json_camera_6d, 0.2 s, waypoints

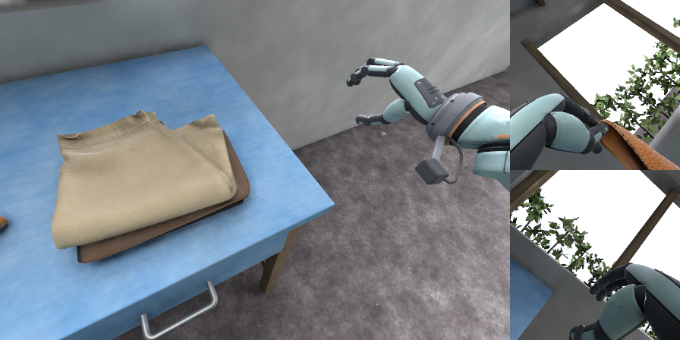R 166 -112 389, -46 -3 89, -25 -96 -16, 47, tips 13 9 105, 18 69 105, 3 69 105. L -517 -107 -30, -12 -17 98, 6 98 18, 0, tips 23 -46 99, 17 -47 105, 4 -32 99. Base. Head -9 34. Camera 1208, 5 -61 -79
{"right": {"position": [0.166, -0.112, 0.389], "rotation": [-0.850, 0.295, -0.436, -0.250, -0.955, -0.160], "gripper": 0.047, "thumb": [0.013, 0.009, 0.105], "index": [0.018, 0.069, 0.105], "middle": [0.003, 0.069, 0.105]}, "left": {"position": [-0.517, -0.107, -0.030], "rotation": [0.991, -0.078, 0.111, 0.058, 0.982, 0.178], "gripper": 0.000, "thumb": [0.023, -0.046, 0.099], "index": [0.017, -0.047, 0.105], "middle": [0.004, -0.032, 0.099]}, "base": [0.000, 0.000, 0.000], "head": [-0.149, 0.600]}

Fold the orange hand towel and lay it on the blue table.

{"right": {"position": [0.165, -0.112, 0.390], "rotation": [-0.850, 0.295, -0.436, -0.250, -0.955, -0.160], "gripper": 0.047, "thumb": [0.012, 0.009, 0.104], "index": [0.018, 0.069, 0.105], "middle": [0.003, 0.069, 0.105]}, "left": {"position": [-0.507, -0.115, -0.022], "rotation": [0.992, -0.068, 0.102, 0.049, 0.983, 0.179], "gripper": 0.000, "thumb": [0.019, -0.070, 0.081], "index": [0.016, -0.019, 0.089], "middle": [0.004, -0.032, 0.098]}, "base": [-0.005, 0.006, 0.008], "head": [-0.148, 0.600]}
